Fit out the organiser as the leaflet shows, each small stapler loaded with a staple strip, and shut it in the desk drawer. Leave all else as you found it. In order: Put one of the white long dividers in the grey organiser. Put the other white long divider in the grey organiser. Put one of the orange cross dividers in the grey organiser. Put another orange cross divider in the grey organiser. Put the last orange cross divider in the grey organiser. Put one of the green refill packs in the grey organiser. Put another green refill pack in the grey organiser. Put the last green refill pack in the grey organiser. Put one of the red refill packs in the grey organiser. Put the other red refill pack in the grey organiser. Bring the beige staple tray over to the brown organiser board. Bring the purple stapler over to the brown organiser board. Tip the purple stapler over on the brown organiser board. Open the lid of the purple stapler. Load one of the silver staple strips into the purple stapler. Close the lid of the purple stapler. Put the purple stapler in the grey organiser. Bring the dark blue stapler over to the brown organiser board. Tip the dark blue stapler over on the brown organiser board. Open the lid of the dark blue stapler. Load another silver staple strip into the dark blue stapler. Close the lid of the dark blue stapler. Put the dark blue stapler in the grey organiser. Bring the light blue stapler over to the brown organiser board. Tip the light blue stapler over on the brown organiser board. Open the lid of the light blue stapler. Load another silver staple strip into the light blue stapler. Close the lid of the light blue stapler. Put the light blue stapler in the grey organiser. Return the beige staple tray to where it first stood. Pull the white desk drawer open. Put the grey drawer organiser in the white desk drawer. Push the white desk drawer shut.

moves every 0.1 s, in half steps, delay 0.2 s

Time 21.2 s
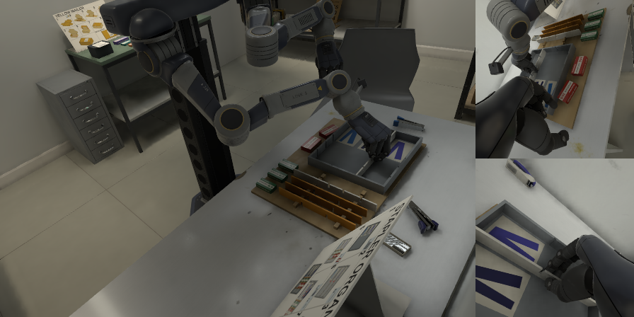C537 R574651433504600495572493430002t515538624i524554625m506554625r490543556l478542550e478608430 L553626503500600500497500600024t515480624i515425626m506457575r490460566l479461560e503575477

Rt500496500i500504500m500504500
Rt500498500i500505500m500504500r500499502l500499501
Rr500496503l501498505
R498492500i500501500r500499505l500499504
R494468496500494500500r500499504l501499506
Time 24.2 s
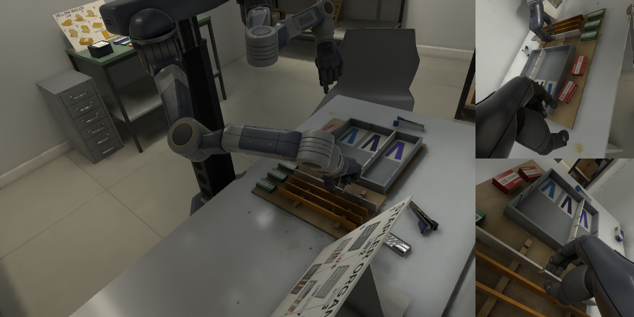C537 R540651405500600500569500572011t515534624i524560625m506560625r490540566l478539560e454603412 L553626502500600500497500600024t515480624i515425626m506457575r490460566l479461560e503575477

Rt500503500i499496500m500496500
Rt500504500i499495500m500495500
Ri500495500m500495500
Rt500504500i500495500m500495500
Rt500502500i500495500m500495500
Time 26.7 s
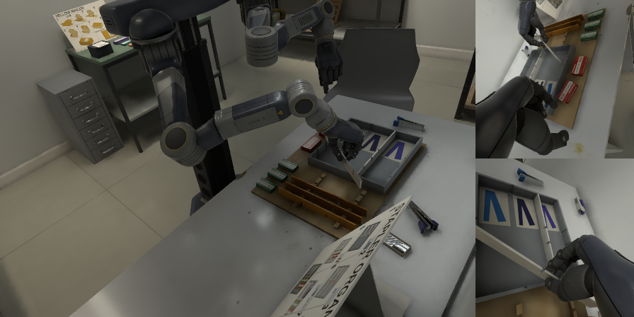C537 R550639424500600498600501508000t515539624i524553626m506553625r490542556l478542551e449605411 L553626502500600500497500600024t515480624i515425626m506457575r490460566l479461560e503575477

R516498536500538500500e532502512
R518498536500538500500
R518498538498538500500
R516498538498538500500
R516498536500538498500
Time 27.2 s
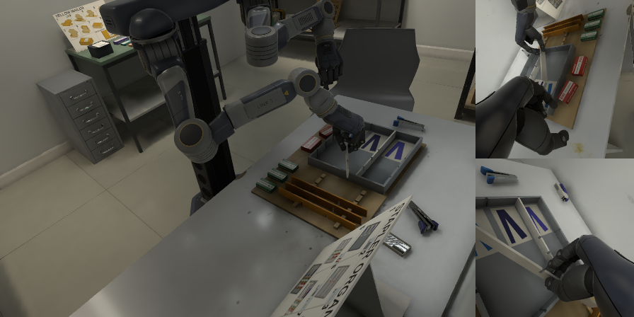C537 R555639434499600498596501472000t515539624i524553626m506553625r490542556l478542551e458606415 L553626502500600500497500600024t515480624i515425626m506457575r490460566l479461560e503575477

R516498536500538498500
R516500536498538500500
R516500536498536500500e554488529
R512500530500530500500
R508504522500524500500
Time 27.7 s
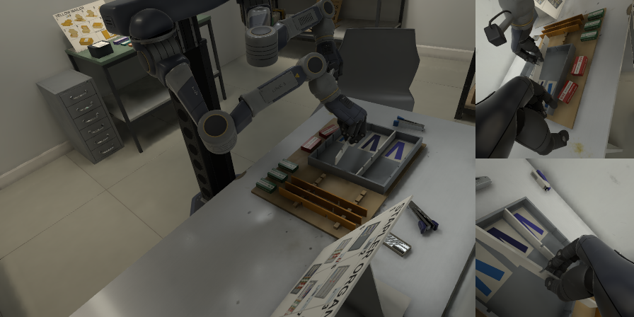C537 R560639444499600498579500439000t515539624i524553626m506553625r490542556l478542551e472605423 L553626503500600500497500600024t515480624i515425626m506457575r490460566l479461560e503575477

R504510512
R502512506
R498508502500500500500
hold
hold
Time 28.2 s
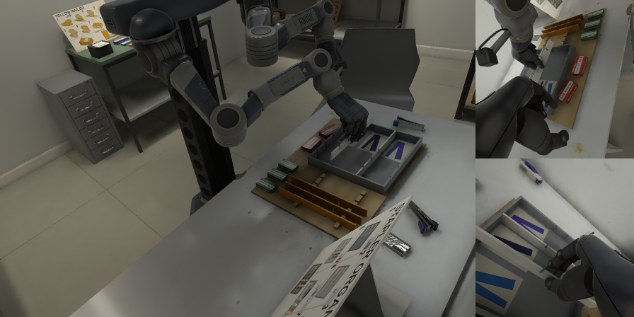C537 R561641446498600498572500431000t515539624i524553626m506553625r490542556l478542551e476605426 L553626503500600500497500600024t515480624i515425626m506457575r490460566l479461560e503575477

hold
R498504502498500498500
R496510502496498496500
R496510502
R498506502
R500502500
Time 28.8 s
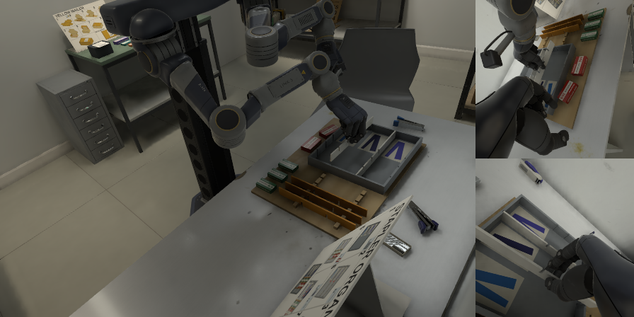C537 R561643447500600496573497432000t515539624i524553626m506553625r490542556l478542551e474607426 L553626503500600500497500600024t515480624i515425626m506457575r490460566l479461560e503575477

R502502498
hold
R500500500500502498500
R498500504t502510496i498493497m500496498r500501500
R498502506
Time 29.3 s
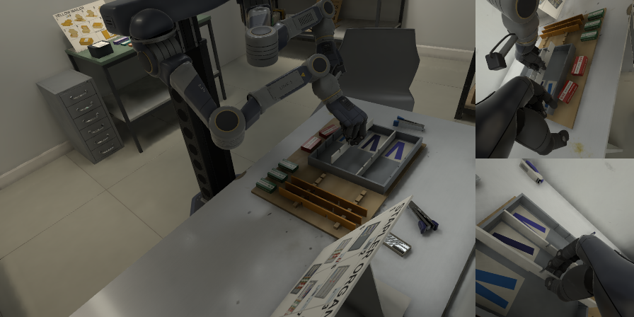C537 R561644446500600496573497431000t515539624i524553626m506553625r490542556l478542551e474607427 L553626503500600500497500600024t515480624i515425626m506457575r490460566l479461560e503575477

R498502504502500498500
R498504502504500496500
hold
R500502500502498500500
R502500500502496500500
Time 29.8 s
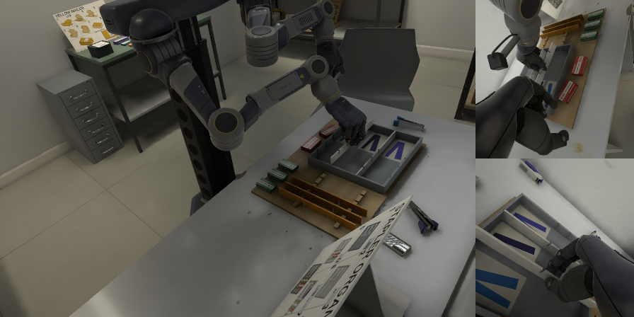C537 R561645447503600498572497431000t516539624i524553625m507553625r490543556l478542551e473608427 L553626503500600500497500600024t515480624i515425626m506457575r490460566l479461560e503575477

R502500498
R500502500
R496502502
hold
R498498502
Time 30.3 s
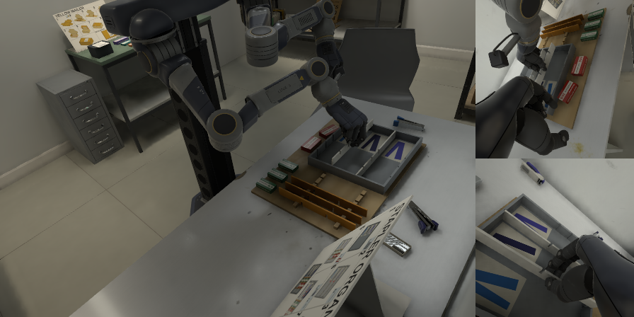C537 R561645446502600499573498432000t516539624i524553625m507553625r490543556l478542551e472609426 L553626503500600500497500600024t515480624i515425626m506457575r490460566l479461560e503575477

R498498502500502500500
hold
hold
R500506502
R500514502
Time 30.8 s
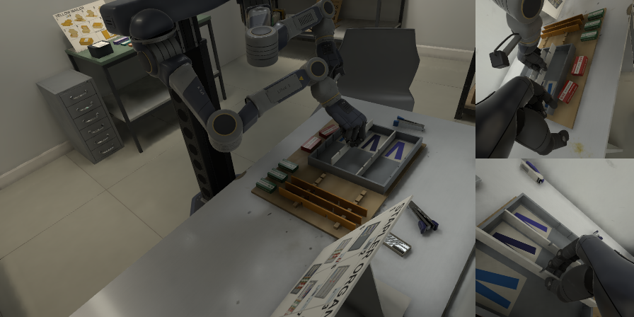C537 R561645446503600499573498431000t516539624i524553625m507554625r490543556l478542551e473609426 L553626503500600500497500600024t515480624i515425626m506457575r490460566l479461560e503575477

R500516502
R500514502502500500500
R500514502502500502500e500498500
R500516502502500502500t502508498i499496499
Rt500503500i500499500m500499500
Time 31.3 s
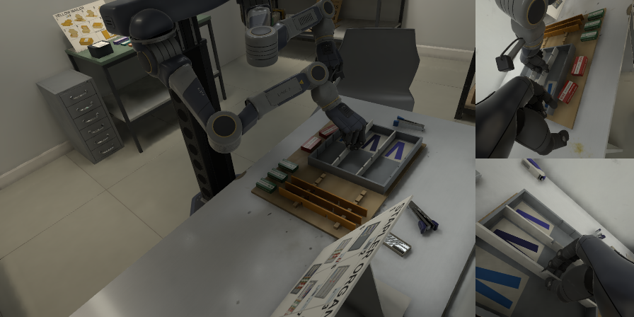C537 R561649446502600500573498431000t515539624i524553625m507553625r490543556l478542551e472610427 L553626503500600500497500600024t515480624i515425626m506457575r490460566l479461560e503575477

R498502502t500499500i500501500m500501500
Rt500498500i500502500m500503500
Rt500497500i500503500m500504500
Rt500497500i500503500
Rt500499500i500504500m500504500r500499501l500499501
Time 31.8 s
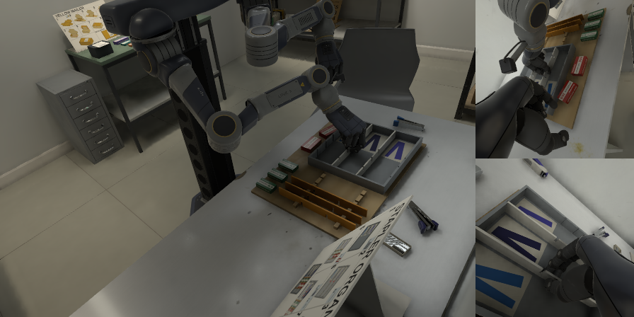C537 R561651446502600501573499431004t515537624i524555626m507556625r490543556l478542551e472610427 L553626503500600500497500600024t515480624i515425626m506457575r490460566l479461560e503575477

R498498500t500499500r500500503l500500503
Ri500502500r500499504l500499504
Rt500499500i500501500r500497505l501498506
R498494500m499500500r500497504
R494468496500494500500r500498503l500500502
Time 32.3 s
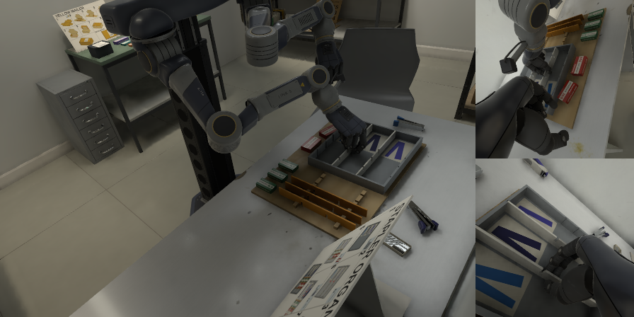C537 R561651446502600501573499431011t515534624i524560625m507560625r490542560l478541554e472610427 L553626503500600500497500600024t515480624i515425626m506457575r490460566l479461560e503575477

R490446486500486500500r500500502l500500502
R478460464498466500500r500500502
R463486446498444500500e421496447
R457500439500436500500r500501502l501499501e407496447
R457502437500434500500
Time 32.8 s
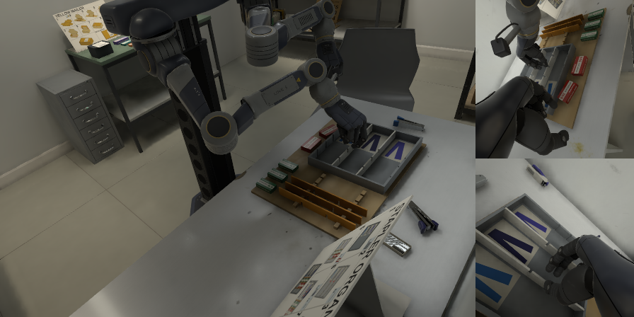C537 R558643441501600500585499447011t515534624i524560625m506560625r490539565l478540559e462608419 L553626503500600500497500600024t515480624i515425626m506457575r490460566l479461560e503575477

R457502437500434502500
R459500437500434502500
R459500437500434500500
R459502437498434500500
R459500437498434500500
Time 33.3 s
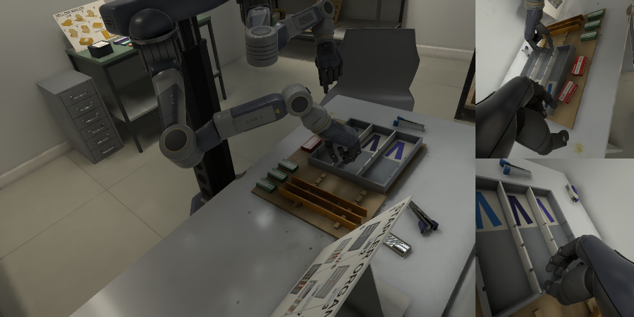C537 R546644423500600500600500507011t515534624i524560625m506560625r490540566l479539560e443606410 L553626503500600500497500600024t515480624i515425626m506457575r490460566l479461560e503575477

R459500439500434500500
R459500439500434500500
R463500444498438500500
R478498468498460500500
R492498492500486500500
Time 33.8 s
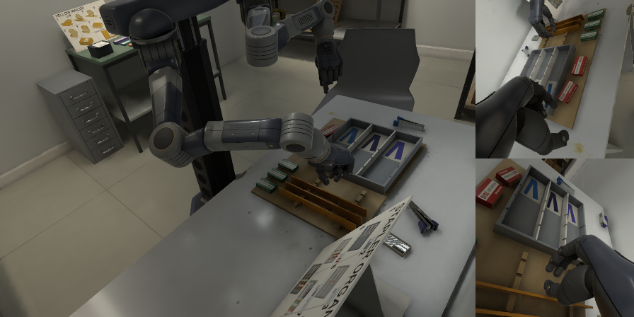C537 R535644404500600500577500564011t515534624i524560625m506560625r490540566l479539560e445600408 L553626502500600500497500600024t515480624i515425626m506457575r490460566l479461560e503575477

hold
hold
hold
hold
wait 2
R500514502e504498500
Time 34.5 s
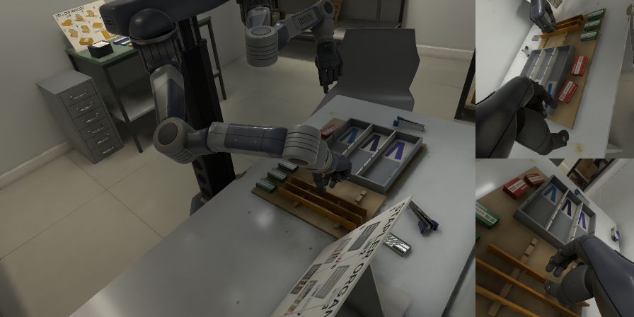C537 R533644402501600500569500572011t515534624i524560625m506560625r490540566l479539560e447600408 L553626502500600500497500600024t515480624i515425626m506457575r490460566l479461560e503575477

R500528502500500502500
R500528502
R498520502
hold
hold
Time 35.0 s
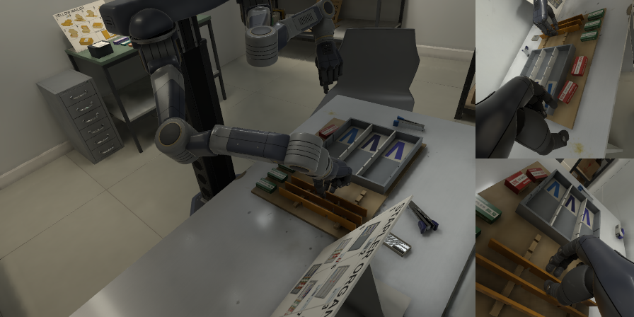C537 R533650402500600500569500572011t515534624i524560625m506560625r490540566l479539560e447601409 L553626502500600500497500600024t515480624i515425626m506457575r490460566l479461560e503575477

Rt500503500i500495500m500496500
R500500502t500504500
Rt500504500i500494500m500495500
Rt500504500i500494500m500495500
Rt500504500i500496500m500495500
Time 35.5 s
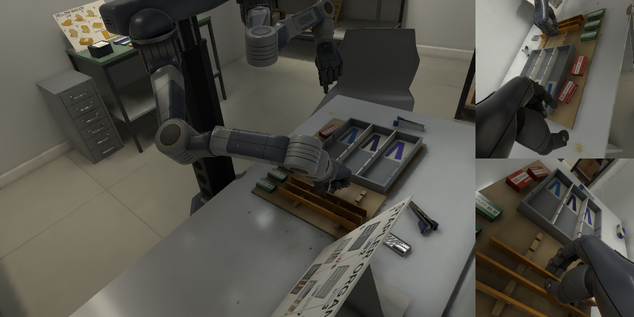C537 R533651402500600500569500572003t515537624i524555626m506556625r490540566l479539560e447601409 L553626502500600500497500600024t515480624i515425626m506457575r490460566l479461560e503575477

Rt500501500i499497499m500500499
Rt500506498i499496498m500499499r500500499l500500499
Rt501510496i498494497m500497498r500500497l500500497
R500496502t501512496i498493497m500495498l501500497
R500486502t501510496r500500497
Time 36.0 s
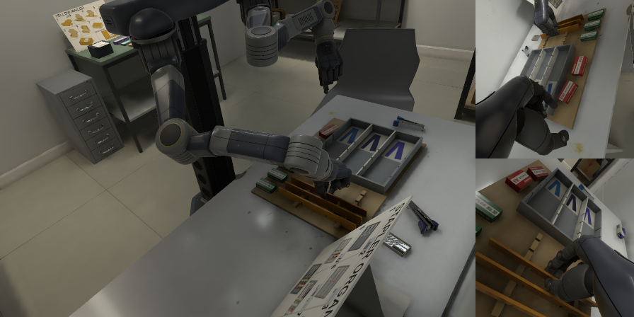C537 R533651402500600500569500572000t515538624i524554626m506554625r490540565l479539559e447601409 L553626502500600500497500600024t515480624i515425626m506457575r490460566l479461560e503575477

R500472504t501510496i498492497r500500497l501500497
R504450508
R512436518r500500497l500500498
R537454546i499493498r500500497l500500498e526480498
R561484571e544488507
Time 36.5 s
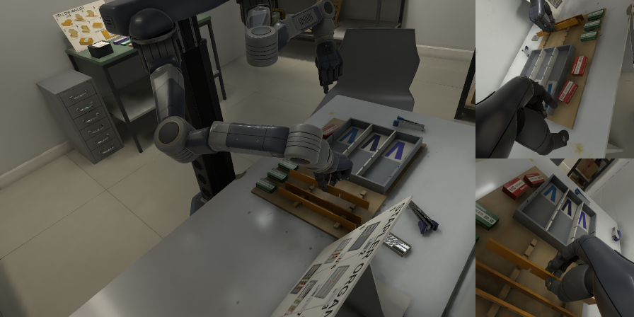C537 R535641403500600500569500572000t515539624i524553626m507554625r491540560l479539555e448598408 L552626502500600500497500600024t515480624i515425626m506457575r490460566l479461560e503575477

R573498581498500498500r499501498l500501498e554496515
R575498581e558498521
R571498583e562496525
R571496583t502511497m499494498r500501499l500501499e564488527
R571496581498500498500
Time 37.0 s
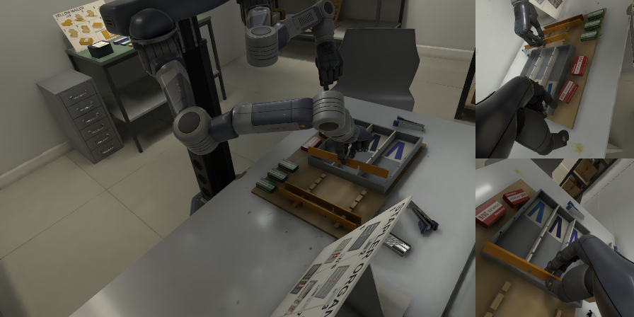C537 R554639424500600499569500572000t515539624i525552626m507554625r490541558l479540552e462596412 L553626502500600500497500600024t515480624i515425626m506457575r490460566l479461560e503575477

R569498579
R557502565m500495497r500501499l500501499
R541504547
R522508526
R506510508
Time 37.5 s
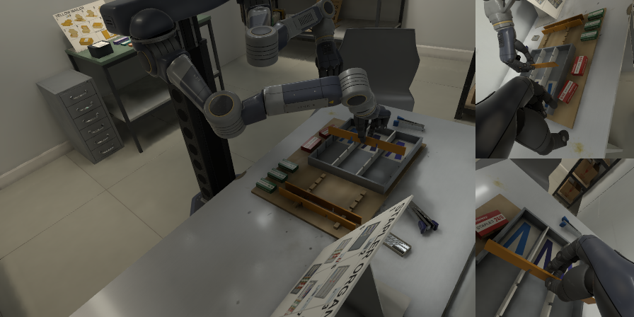C537 R571639443500600498569501572000t515538624i525552626m506554625r490542556l478542551e478593421 L553626503500600500497500600024t515480624i515425626m506457575r490460566l479461560e503575477

R498508500
R496502500500500498500
hold
hold
hold
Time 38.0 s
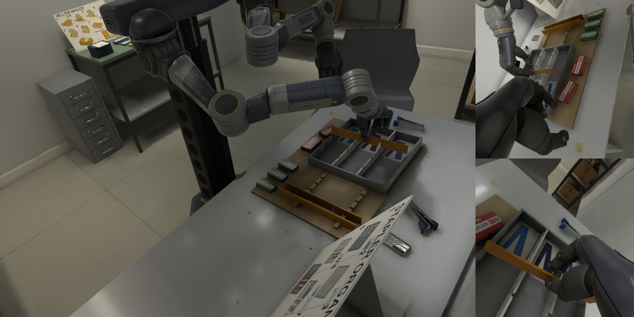C537 R571641444501600498569500572000t515538624i525552626m507554625r490542556l478542551e478594422 L553626503500600500497500600024t515480624i515425626m506457575r490460566l479461560e503575477

hold
hold
R498498500
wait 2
R496502500504508492500
R496504498510516486500
R496506498506512488500
R496506500t503511496m499494497r500501500e488506494
R496506502
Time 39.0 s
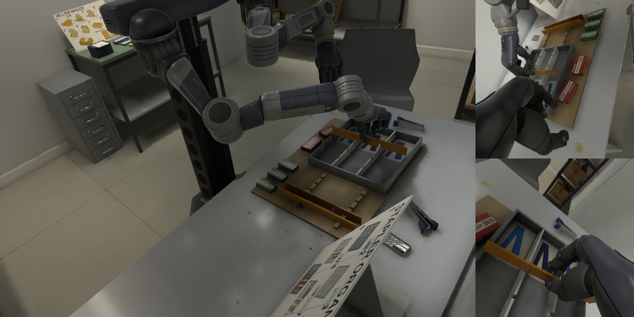C537 R571642443508600502574493567000t515538624i525552626m507554625r490542556l478542551e474598421 L553626503500600500497500600024t515480624i515425626m506457575r490460566l479461560e503575477

R498504502
R500502504
R502500504
R502500504
R500500504500502500500
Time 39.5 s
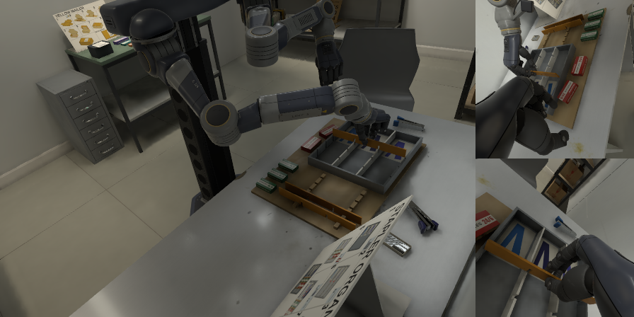C537 R571643444509600502574492567000t516538624i525552626m506554625r490543556l478542551e473599420 L553626503500600500497500600024t515480624i515425626m506457575r490460566l479461560e503575477

R496502502
R494502500
R496502500502500502500
R498504500504500504500
R500502502
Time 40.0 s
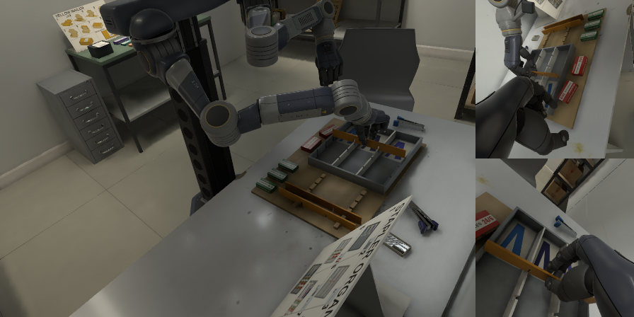C537 R571644444508600503575492566000t516538624i525552626m506554625r490543556l478542551e473599420 L553626503500600500497500600024t515480624i515425626m506457575r490460566l479461560e503575477

R500500504502498500500
R500500504500496500500
R500500502
R500500500500500500500
hold
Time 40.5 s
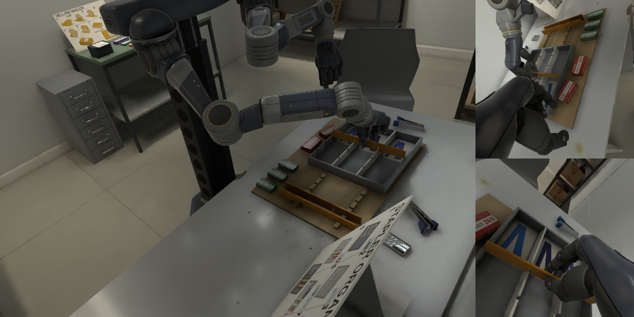C537 R571645444507600504573492567000t516538624i525552626m506554625r490543556l478542551e474599421 L553626503500600500497500600024t515480624i515425626m506457575r490460566l479461560e503575477

R498500500500502500500
hold
hold
hold
R498504502
R498512502500500502500
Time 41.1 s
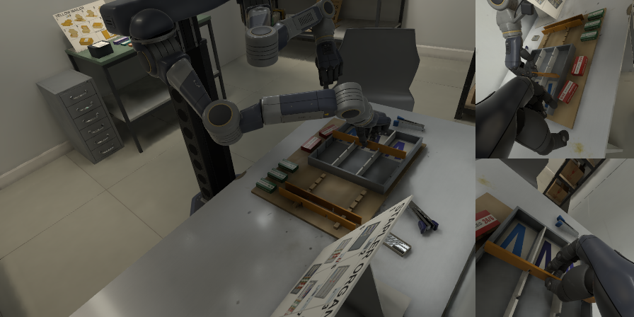C537 R571645444507600504574492567000t516538624i525552626m506554625r490543556l478542551e474599421 L553626503500600500497500600024t515480624i515425626m506457575r490460566l479461560e503575477

R498516502
R500514500
R500514500500500502500
R498514502t502508497i498495498m500496497
R498508502t501503499i499498499m500499499
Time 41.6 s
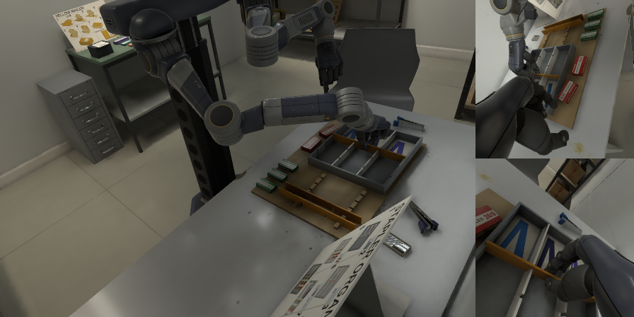C537 R571649444505600504574493567000t516538624i525552626m506554625r490543556l478542551e475600422 L553626503500600500497500600024t515480624i515425626m506457575r490460566l479461560e503575477

Rt500499500i500501500m500501500
Rt500498500i500502500m500502500
Rt500497500i500503500m500503500
Rt500496500i500504500m500504500
Ri500507500m500504500r500498503l500499504
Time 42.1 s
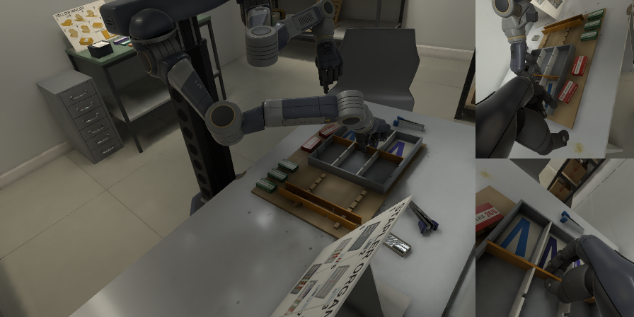C537 R571651444505600504574493567004t515536624i524554626m506556625r490543556l478542551e475601423 L553626503500600500497500600024t515480624i515425626m506457575r490460566l479461560e503575477

Rt500499500r500498506l500499503
R498494500i500502499r500500505l501498505
R492468496r500500502l500500503
R484446486500498500500r500500502l500500503
R466460464l500500502e476482472
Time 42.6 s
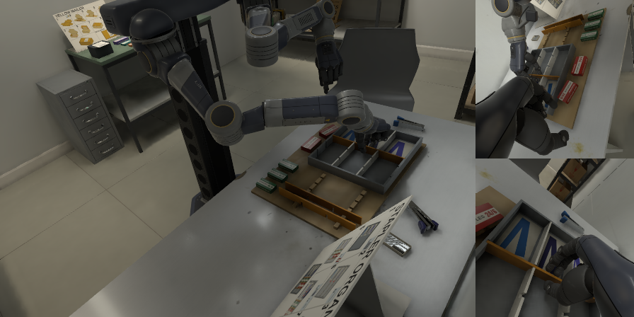C537 R571648443505600504574493567012t515533624i524560625m506560625r490542562l478540556e474600422 L553626503500600500497500600024t515480624i515425626m506457575r490460566l479461560e503575477

R445486443498498502500r500500502
R437500433498496502500r500500502l500500501
R435502435500496502500l501500501
R437502435498496504500r500500502e454502479
R437502435r500499501e458498479
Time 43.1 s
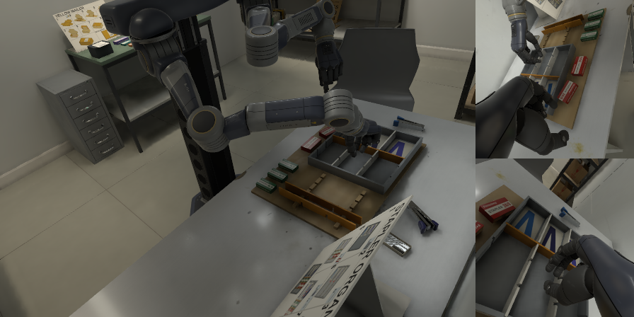C537 R557643428504600504572495569011t515533624i524560625m506560625r490541564l478540558e462600414 L553626502500600500497500600024t515480624i515425626m506457575r490460566l479461560e503575477

R437500435498498504500l500499501e458498483
R437500435498496504500r500499501e462496484
R437500435498496502500e464496486
R437502433498496502500e466494488
R437502435498496504500
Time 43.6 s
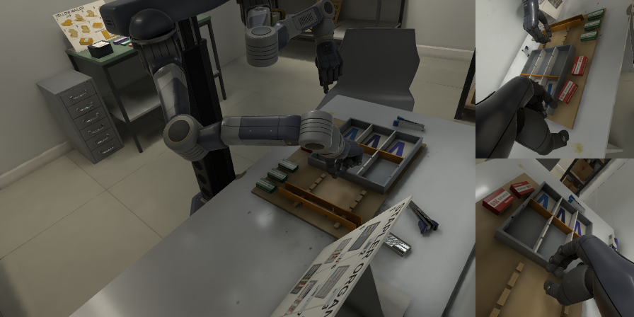C537 R540644409502600502570498571011t515533624i524560625m506560625r490540566l479539560e450599409 L553626502500600500497500600024t515480624i515425626m506457575r490460566l479461560e503575477

R441502441
R466500464498498502500
R490498490
R500498502
hold
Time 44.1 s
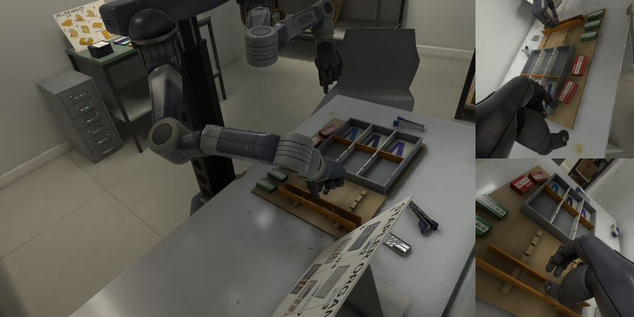C537 R528644396500600500569500573011t515533624i524560625m506560625r490540566l479539560e444598407 L552626502500600500497500600024t515480624i515425626m506457575r490460566l479461560e503575477

hold
hold
R500498504
hold
hold
hold
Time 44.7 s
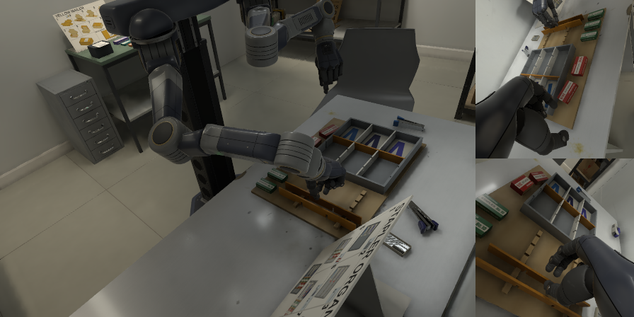C537 R528644397500600500569500573011t515533624i524560625m506560625r490540566l479539560e444598407 L553626502500600500497500600024t515480624i515425626m506457575r490460566l479461560e503575477

R500514502500502500500
R500530502500502498500
R500528502
R500518500
R500510502
hold
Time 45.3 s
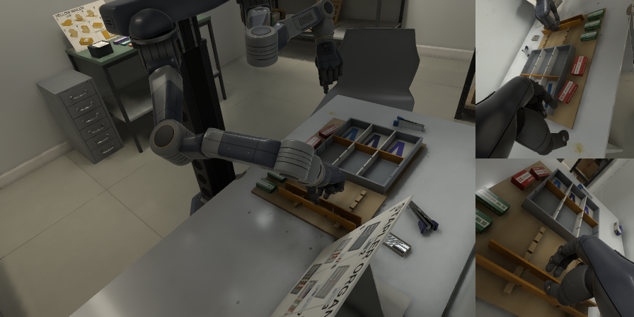C537 R528650396500600500569499572011t515533624i524560625m506560625r490540566l479539560e444601408 L553626502500600500497500600024t515480624i515425626m506457575r490460566l479461560e503575477

hold
Rt500503500i499497500m500497500
Rt500504500m500496500
Rt500504500i500496500m500496500
Rt500504500i500496500m500496500
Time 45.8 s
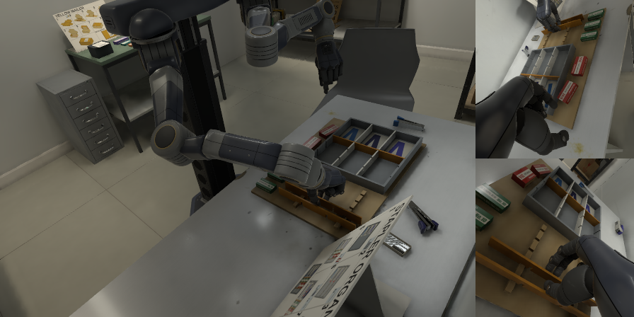C537 R528651396500600500569499572008t515535624i524558625m506558625r490540566l479539560e444601409 L553626502500600500497500600024t515480624i515425626m506457575r490460566l479461560e503575477

Rt500503500m500496500
Rt499500500i500496500m500495500
Rt500502499i500499500m500499499r500500499
Rt501508497i499498499m500498498r500501498l500500498
Rt501513495i499497498m499497497r500500497l501500497
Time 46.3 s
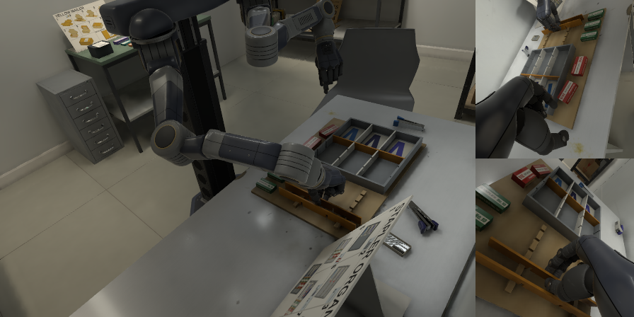C537 R529650397501600500569499572002t515537625i524554625m506554626r490540566l479539560e444601409 L553626502500600500497500600024t515480624i515425626m506457575r490460566l479461560e503575477

Rt501511496i499496498m499496498r500500497
R498496502m499495498r500500497l501501497
R498486502t501509497r500500497
R500472504r499500497l500500498
R504450508r499500497l500500498e502474488
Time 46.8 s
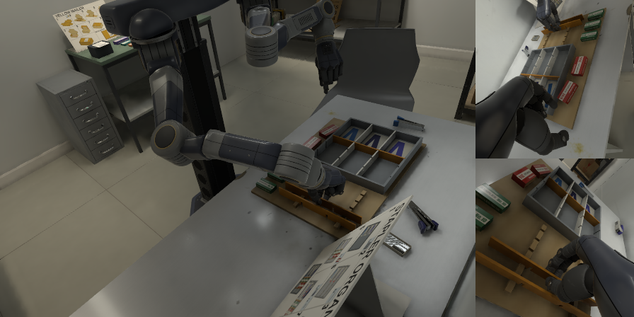C537 R528650396500600500569499572000t515540623i524554625m506555625r491540562l479540556e444601408 L553626502500600500497500600024t515480624i515425626m506457575r490460566l479461560e503575477

R514436518
R539454544498500500500i499495498r500501497l500501498
R563482571
R573496581e550498513
R573498583r500501499l500501499e552494515
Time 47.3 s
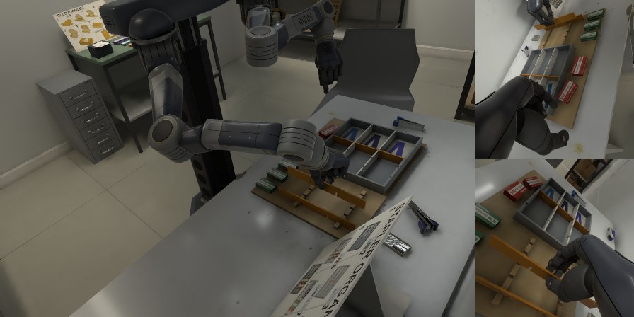C537 R534639403500600500569500572000t515540623i524554625m506554625r490541558l478540552e449597408 L552626502500600500497500600024t515480624i515425626m506457575r490460566l479461560e503575477

R571498583498500498500e556496519
R571496583e558496523
R571496583r500501499e562494527
R569498577e558492531
R549502555e544494525
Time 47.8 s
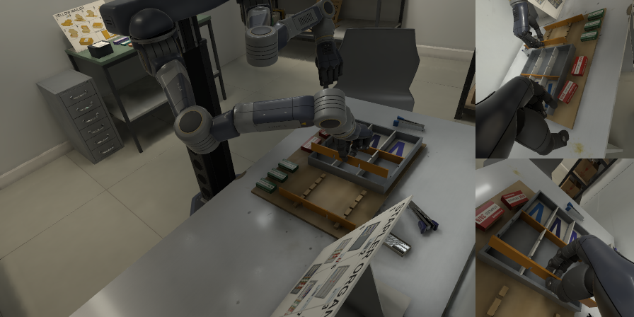C537 R555638426501600499569500572000t515540623i524554625m506554625r490542556l478541551e465595413 L553626503500600500497500600024t515480624i515425626m506457575r490460566l479461560e503575477

R524506530500500498500e524500516
R508510512e504502506
R500510504e500506504
hold
hold
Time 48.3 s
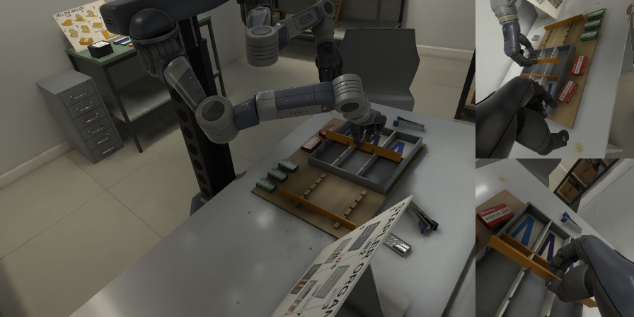C537 R564640436501600499569500572000t515540623i524554625m506554625r490542556l478541551e471595417 L553626503500600500497500600024t515480624i515425626m506457575r490460566l479461560e503575477

hold
R496504500504500492500
R496510498506498486500
R496510500504498490500
R496506500500498496500
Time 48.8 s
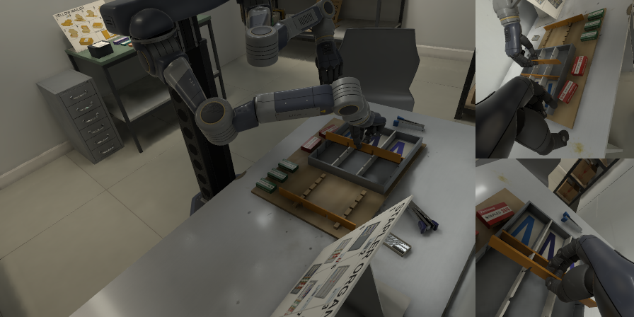C537 R564642436505600501569496572000t515540623i524554625m506554625r490542556l478541551e469598417 L553626503500600500497500600024t515480624i515425626m506457575r490460566l479461560e503575477

R496506502
R498506502498500498500
R500502504
R502500504500500500500
R502500504
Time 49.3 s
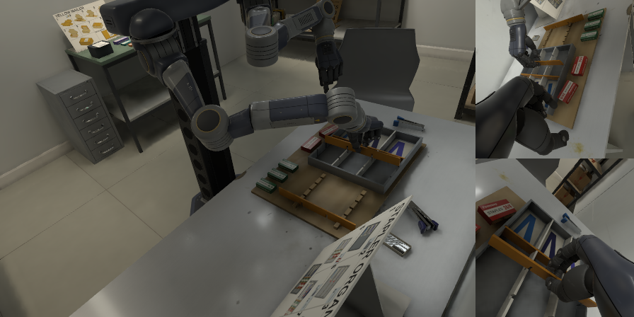C537 R564644436509600501568493573000t515540623i524554625m506554625r490542556l478541551e467600417 L553626503500600500497500600024t515480624i515425626m506457575r490460566l479461560e503575477

R500500504500502500500
R496500504
R494500502502502502500t500508497m500494497r499501500
R496502500
R498504500504500504500
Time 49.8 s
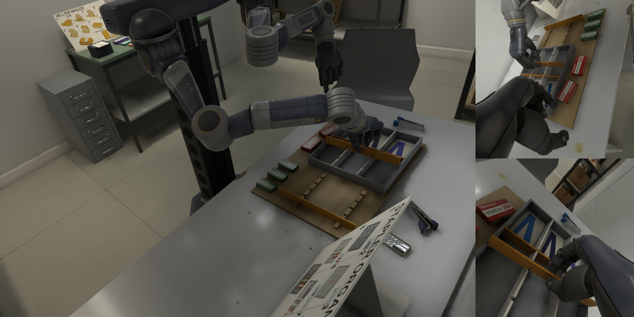C537 R564644436509600501569493572000t515539623i524554625m506554625r490542556l478541551e467600417 L553626503500600500497500600024t515480624i515425626m506457575r490460566l479461560e503575477

R500502502
R502500502500498502500
R502500502500496500500
hold
R498500502
